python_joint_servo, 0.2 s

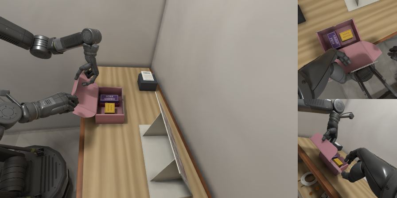R joints 7 55 -45 141 -10 -44 66, 357 -108 194, 43 36 -83, 80 26 53, 33, tips 15 23 124, 24 71 125, 6 71 125, -10 40 66, -21 39 59. L joints 48 13 -33 85 57 -115 46, 423 62 197, -72 -21 -66, -69 16 71, 30, tips 15 -21 124, 25 -66 125, 6 -66 126, -10 -41 60, -22 -40 54. Torso joints 351. Base. Camera 391 -644 716, 41 64 -65, 91 -38 19
right.servo_j([0.118, 0.954, -0.780, 2.453, -0.173, -0.776, 1.148])
right.gripper.move(0.033)
right.move_thumb(0.015, 0.023, 0.124)
right.move_index(0.024, 0.071, 0.125)
right.move_middle(0.006, 0.071, 0.125)
right.move_ring(-0.010, 0.040, 0.066)
right.move_little(-0.021, 0.039, 0.059)
left.servo_j([0.838, 0.227, -0.584, 1.483, 1.000, -2.013, 0.809])
left.gripper.move(0.030)
left.move_thumb(0.015, -0.021, 0.124)
left.move_index(0.025, -0.066, 0.125)
left.move_middle(0.006, -0.066, 0.126)
left.move_ring(-0.010, -0.041, 0.060)
left.move_little(-0.022, -0.040, 0.054)
torso.move(0.351)
base.move(0.000, 0.000, 0.000)

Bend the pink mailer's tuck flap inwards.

right.servo_j([0.119, 0.954, -0.779, 2.453, -0.172, -0.776, 1.148])
right.move_thumb(0.015, 0.023, 0.125)
right.move_little(-0.022, 0.039, 0.058)
left.servo_j([0.838, 0.227, -0.584, 1.482, 0.999, -2.012, 0.808])
left.gripper.move(0.040)
left.move_thumb(0.016, -0.015, 0.123)
left.move_index(0.025, -0.071, 0.125)
left.move_middle(0.006, -0.070, 0.126)
left.move_ring(-0.010, -0.041, 0.063)
left.move_little(-0.022, -0.040, 0.056)
